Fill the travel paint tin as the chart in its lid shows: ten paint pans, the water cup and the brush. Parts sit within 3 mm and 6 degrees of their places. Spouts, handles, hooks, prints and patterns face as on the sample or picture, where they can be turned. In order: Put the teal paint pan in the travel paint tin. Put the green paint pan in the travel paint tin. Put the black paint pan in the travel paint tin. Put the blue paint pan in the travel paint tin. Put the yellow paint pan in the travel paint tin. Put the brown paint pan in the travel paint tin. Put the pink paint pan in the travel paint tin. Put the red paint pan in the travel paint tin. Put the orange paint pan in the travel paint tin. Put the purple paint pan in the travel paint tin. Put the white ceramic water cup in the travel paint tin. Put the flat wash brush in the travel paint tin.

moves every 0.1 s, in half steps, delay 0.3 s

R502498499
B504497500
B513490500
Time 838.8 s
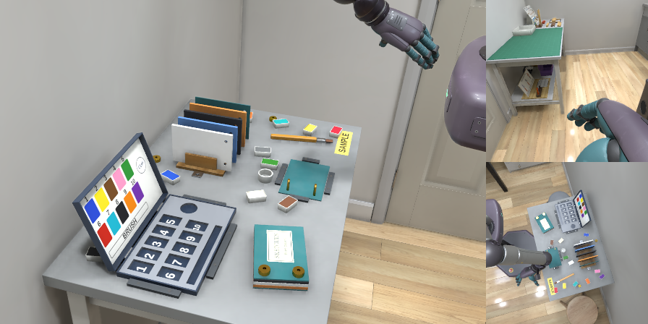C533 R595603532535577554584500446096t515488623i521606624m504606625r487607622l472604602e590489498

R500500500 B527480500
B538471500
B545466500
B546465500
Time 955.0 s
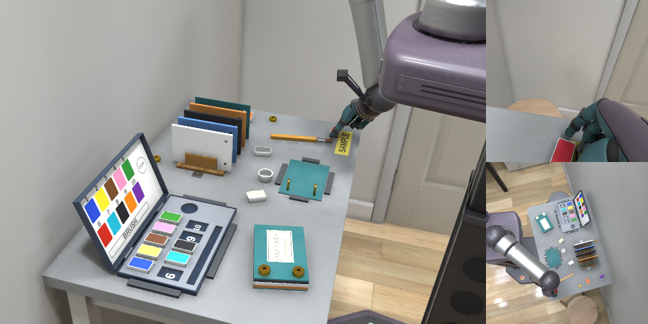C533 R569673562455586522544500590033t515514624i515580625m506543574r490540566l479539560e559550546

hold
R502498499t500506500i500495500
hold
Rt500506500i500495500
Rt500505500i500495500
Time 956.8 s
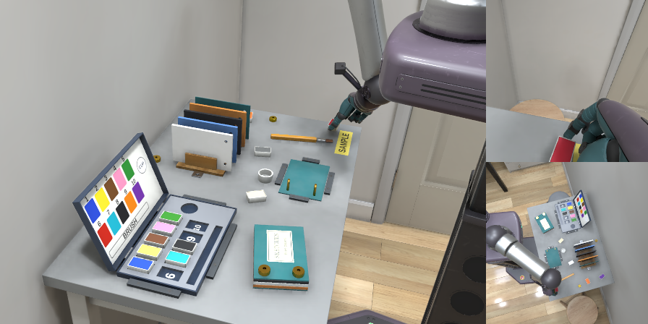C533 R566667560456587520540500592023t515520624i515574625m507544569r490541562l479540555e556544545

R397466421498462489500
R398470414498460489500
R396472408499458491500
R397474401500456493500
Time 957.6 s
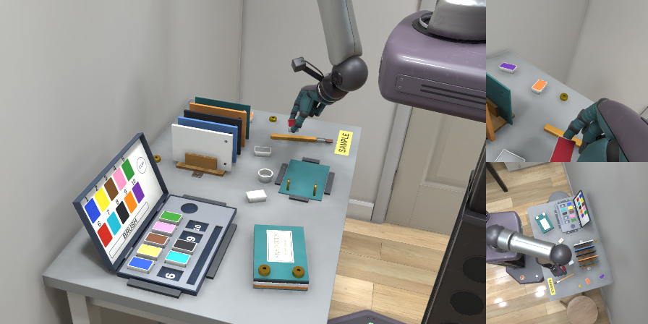C533 R534655534462592500498499600023t515520624i515574625m507543569r490541561l479540555e532529528

R421490375499456503500
R427492374499456503500
R429494373498458504500
R432496370498458504500
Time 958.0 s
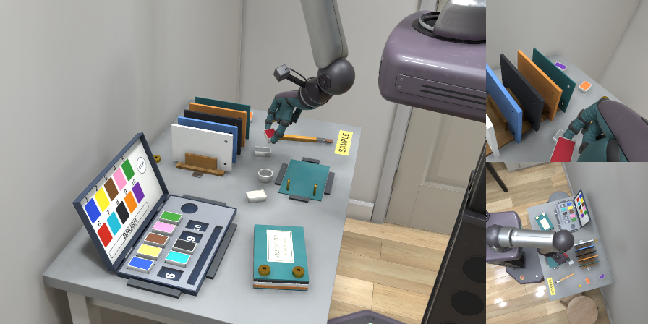C533 R519653515465593491474500597023t515520624i515574625m507543569r490541561l479540555e522526516

R434498369496458505500
R434502369497456507500
R436504368495456508500
R437508370495456508500
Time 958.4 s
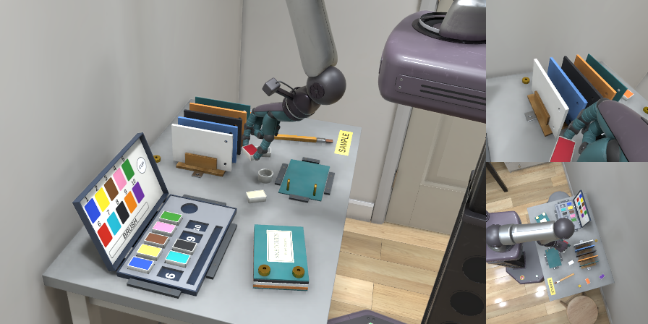C533 R507652494466592482453500588023t515520624i515574625m507544569r490541561l479540555e514526504

R437508370494458506500
R434510369494458506500
R435512371494458506500
R435516371493458504500
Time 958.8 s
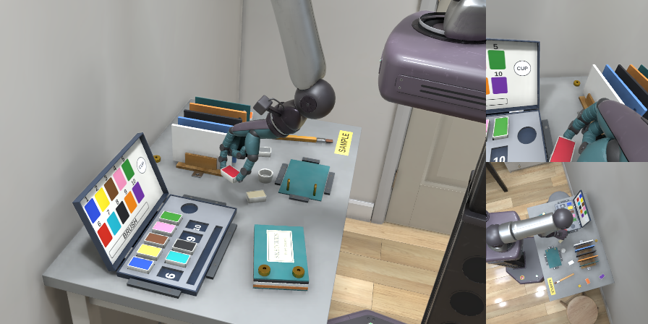C533 R497653473469591472433500574023t515520624i515574625m507544569r490541561l479540555e509527493

R435520371493458504500
R433524372493458504500
R434528374493458504500
R438532384495460503500
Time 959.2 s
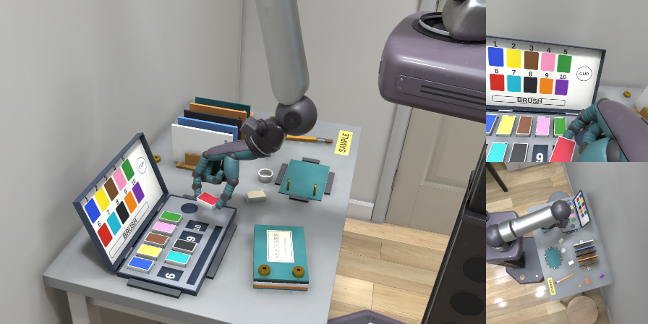C533 R486656452474589462418500557023t515520624i515574625m507543569r490541561l479540555e506529482

R448536401495466503500
R460540426497474502500
R476544452
R487540475498492501500
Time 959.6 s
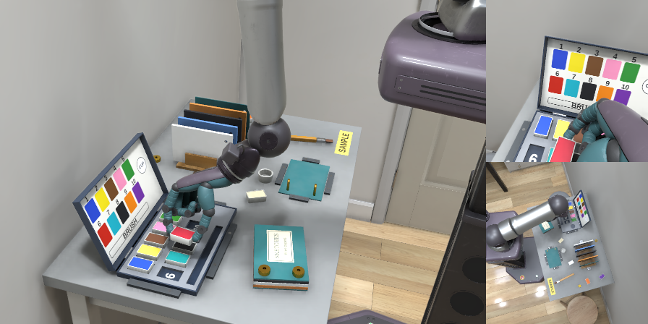C533 R476661431482587455407500536023t515520624i515574625m507543569r490541561l479540555e504533474

R497534488
R501524497
hold
R501504502500500500500
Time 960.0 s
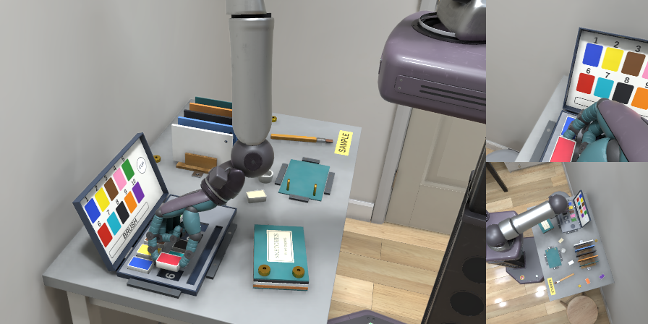C533 R471667423486587452404500528023t515520624i515574625m507544569r490541561l479540555e503540469

Rt502505500i500495500r500501499
hold
R503498501
hold
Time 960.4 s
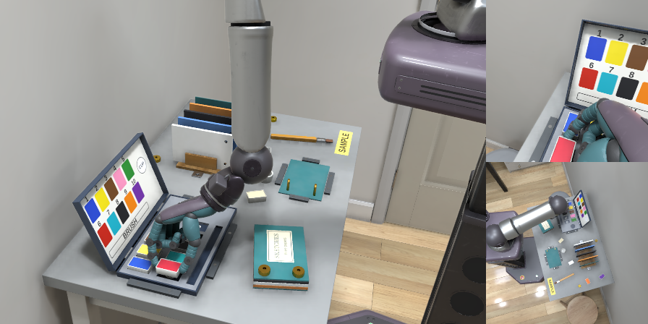C533 R471670423486586452404500527023t515520624i515574625m507544569r490541561l479540555e503543469

Rt499505499
R504498502
hold
R504498502
